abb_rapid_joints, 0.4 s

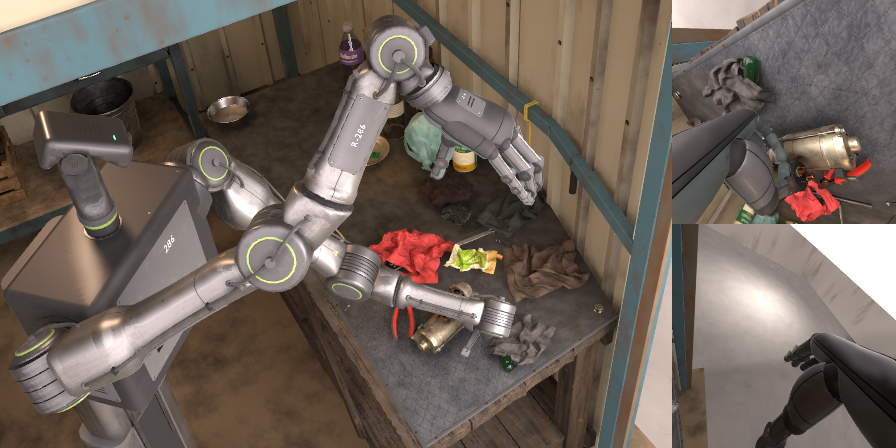R joints 119 1 39 12 -115 31, 704 97 907, 0 0 -100, 100 0 0, 114, tips 18 -13 147, 25 124 148, 5 125 149, -15 125 145, -33 123 122. L joints 34 14 47 -21 -102 -14, 549 479 89, -81 49 -33, -51 -29 81, 0, tips 21 -45 128, 23 -65 130, 8 -53 75, -12 -51 66, -26 -49 60. Torso joints 929. Camera 902 -801 1727, -32 64 -70, 94 33 -13
T_ROB_R: MoveAbsJ [118.6,1.3,38.7,11.5,-115.1,31.4], vmax, fine, tool0;
T_ROB_R: g_MoveTo 114.2;
T_ROB_R: Set_thumb [17.7,-12.7,147.0];
T_ROB_R: Set_index [25.1,124.1,148.4];
T_ROB_R: Set_middle [4.7,124.6,149.1];
T_ROB_R: Set_ring [-14.9,125.1,144.7];
T_ROB_R: Set_little [-33.4,123.0,122.4];
T_ROB_L: MoveAbsJ [34.3,14.0,47.3,-20.9,-102.5,-13.9], vmax, fine, tool0;
T_ROB_L: g_MoveTo 0.0;
T_ROB_L: Set_thumb [21.3,-44.8,128.0];
T_ROB_L: Set_index [22.5,-65.0,129.8];
T_ROB_L: Set_middle [7.8,-53.4,74.6];
T_ROB_L: Set_ring [-12.1,-51.2,66.4];
T_ROB_L: Set_little [-25.9,-49.5,60.2];
Set_torso [929.2];

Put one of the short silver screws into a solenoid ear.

T_ROB_R: MoveAbsJ [118.5,1.3,38.8,11.5,-115.1,31.4], vmax, fine, tool0;
T_ROB_L: MoveAbsJ [34.2,15.1,49.0,-19.2,-103.3,-11.1], vmax, fine, tool0;
T_ROB_L: Set_thumb [21.6,-48.8,126.3];
T_ROB_L: Set_index [23.2,-60.8,127.5];
T_ROB_L: Set_middle [7.7,-53.5,75.4];
T_ROB_L: Set_ring [-12.5,-51.1,67.0];
T_ROB_L: Set_little [-25.4,-49.5,60.1];
